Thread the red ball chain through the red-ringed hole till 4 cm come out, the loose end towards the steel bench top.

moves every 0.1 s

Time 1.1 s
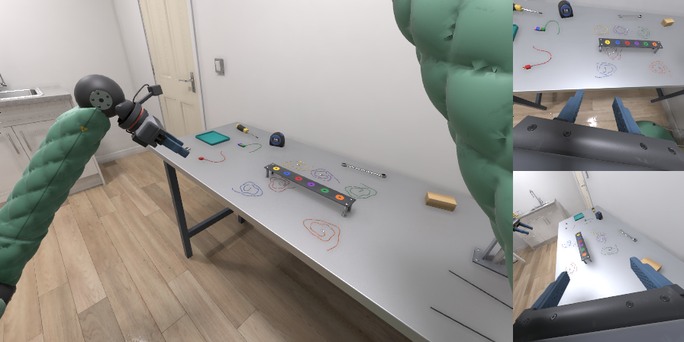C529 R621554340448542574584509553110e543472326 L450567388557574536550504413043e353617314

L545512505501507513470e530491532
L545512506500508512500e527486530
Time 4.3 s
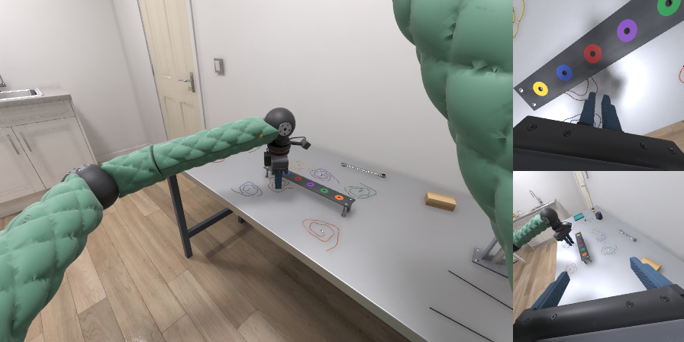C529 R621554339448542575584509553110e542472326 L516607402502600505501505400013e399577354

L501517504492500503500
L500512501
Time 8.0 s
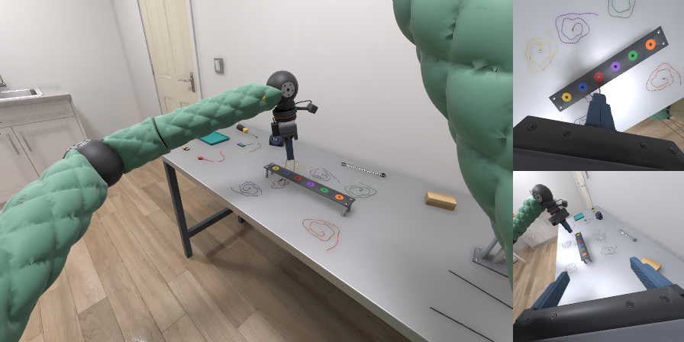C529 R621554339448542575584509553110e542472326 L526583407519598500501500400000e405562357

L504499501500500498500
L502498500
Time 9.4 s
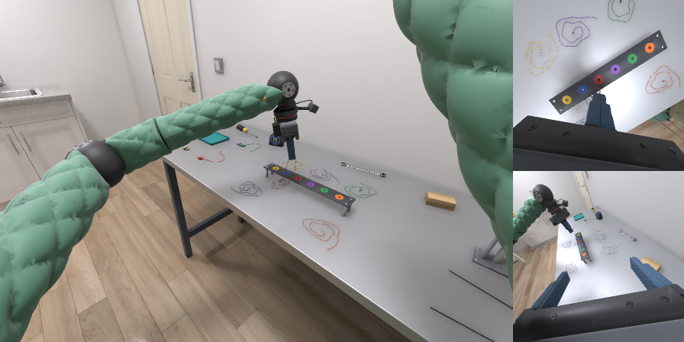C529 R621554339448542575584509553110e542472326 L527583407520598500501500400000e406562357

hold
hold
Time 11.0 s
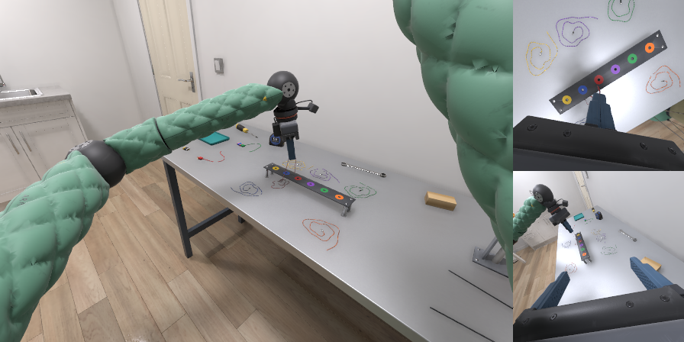C529 R621554339448542575584509553110e542472326 L527583407520598500501500400000e406562357

hold
hold
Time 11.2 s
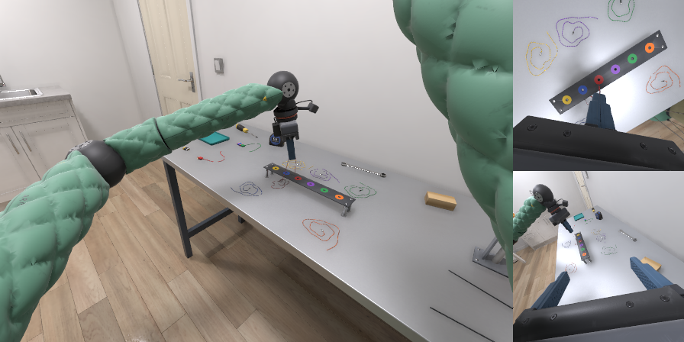C529 R621554339448542575584509553110e542472326 L527583407520598500501500400000e406562357

hold
hold
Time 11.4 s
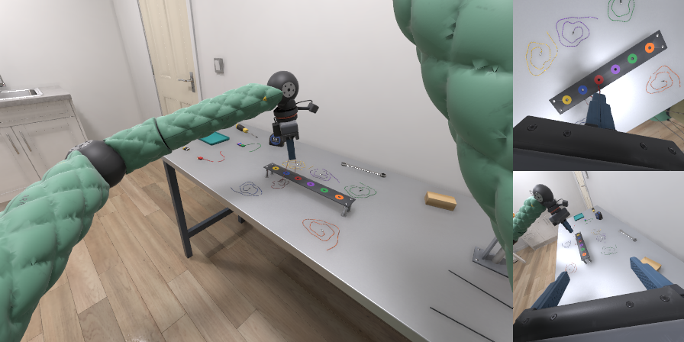C529 R621554339448542575584509553110e542472326 L527583407520598500501500400000e406562357

hold
hold
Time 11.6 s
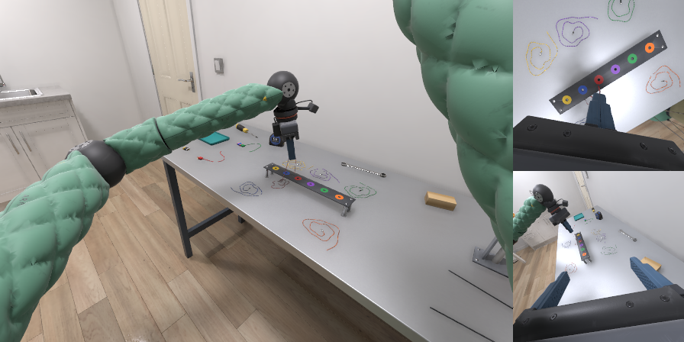C529 R621554339448542575584509553110e542472326 L527583407520598500501500400000e406562357

L500499499
L502499499
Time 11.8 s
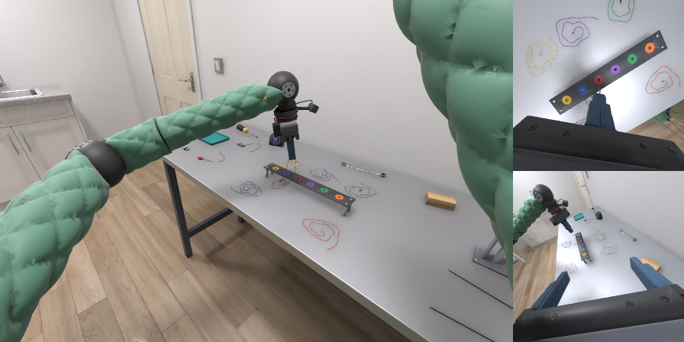C529 R621554339448542575584509553110e542472326 L527583407520598500501500400000e406563357

L503499499
L504500499
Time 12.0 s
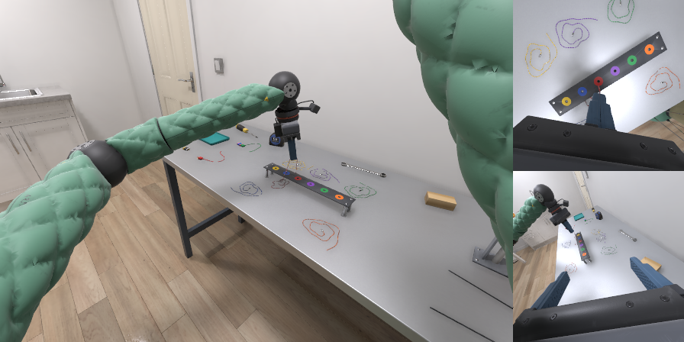C529 R621554339448542575584509553110e542472326 L528583407520598500501500400000e407563357

L505503499
L504506499
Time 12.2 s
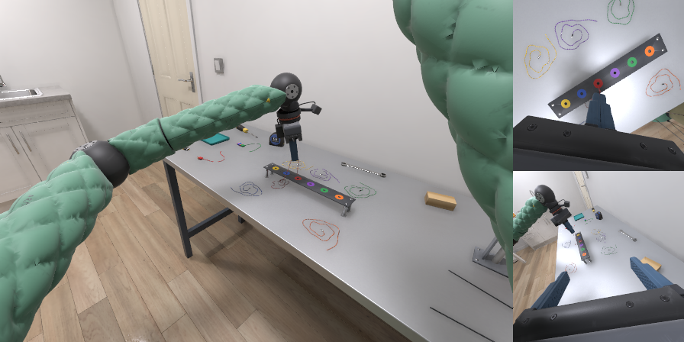C529 R621554339448542575584509553110e542472326 L530584407520598500501500400000e408563357

L503508499
L501508498
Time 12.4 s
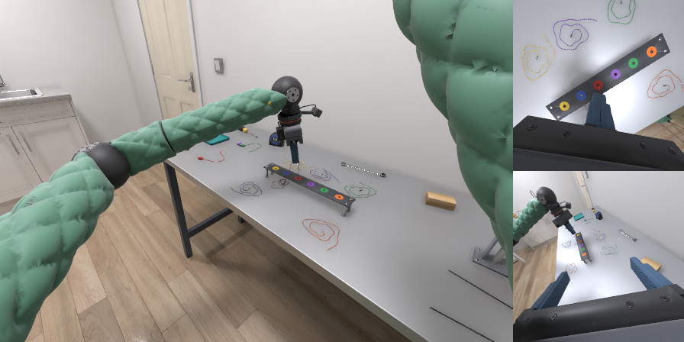C529 R621554339448542575584509553110e542472326 L530586407520598500501500400000e408564357

L500507498
L499504499
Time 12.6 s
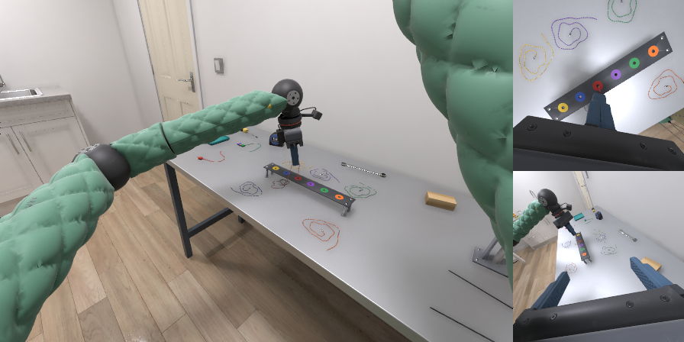C529 R621554339448542575584509553110e542472326 L530588407520598500501500400000e408565357

hold
L499499499
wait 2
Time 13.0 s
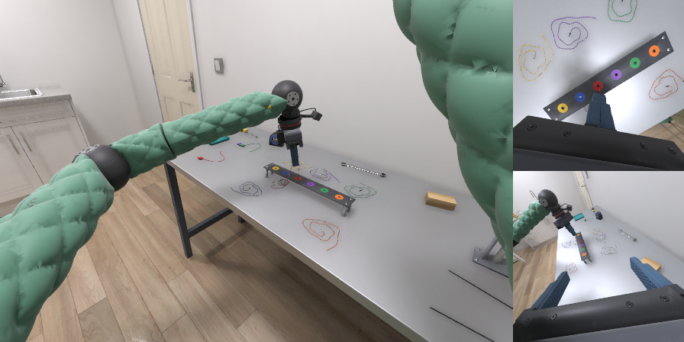C529 R621554339448542575584509553110e542472326 L530588407520598500501500400000e408565357

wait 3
L500500499
L499502499
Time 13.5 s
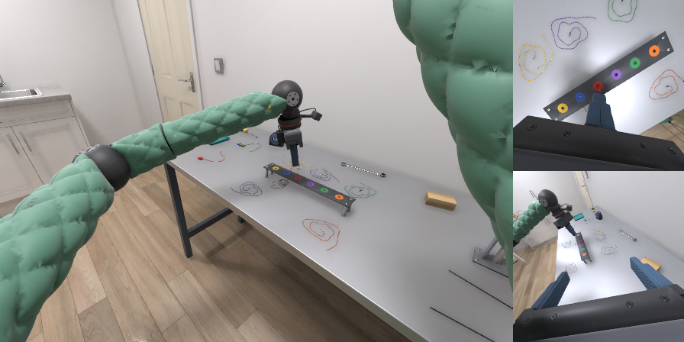C529 R621554339448542575584509553110e542472326 L530588407520598500501500400000e408565357

L499506499
L499510499
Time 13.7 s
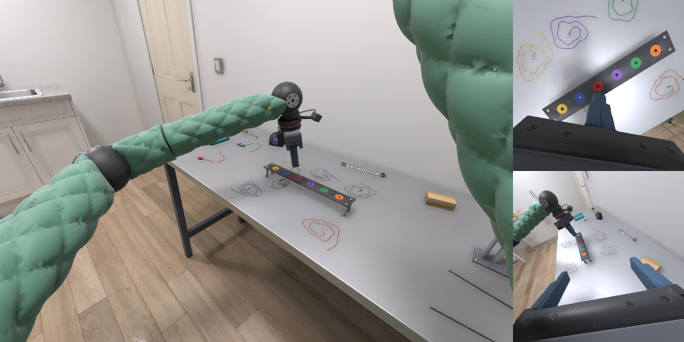C529 R621554339448542575584509553110e542472326 L530590407520598500501500400000e408566357

L498515500
L496518500
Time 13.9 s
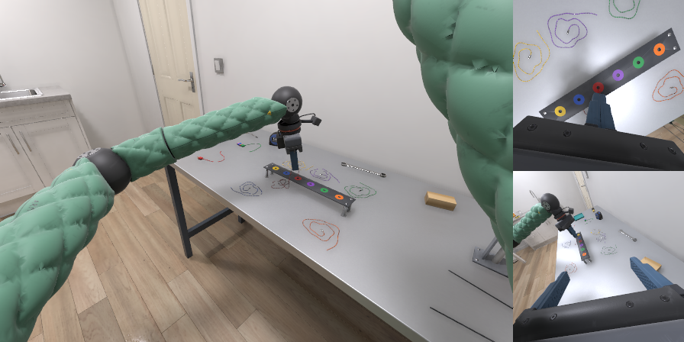C529 R621554339448542575584509553110e542472326 L530593407520598500501500400000e407568357

L495517501
L495513501
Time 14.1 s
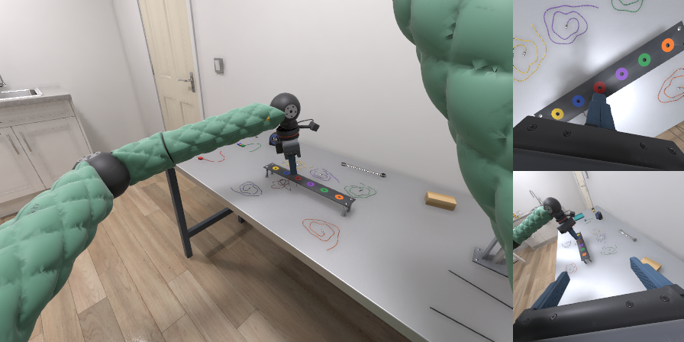C529 R621554339448542575584509553110e542472326 L529598408520598500501500400000e406570357

L496507500
L497503499
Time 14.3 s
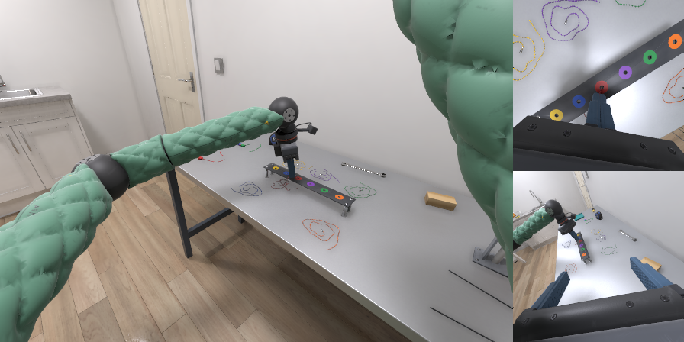C529 R621554339448542575584509553110e542472326 L528600408520598500501500400000e405571356

hold
hold
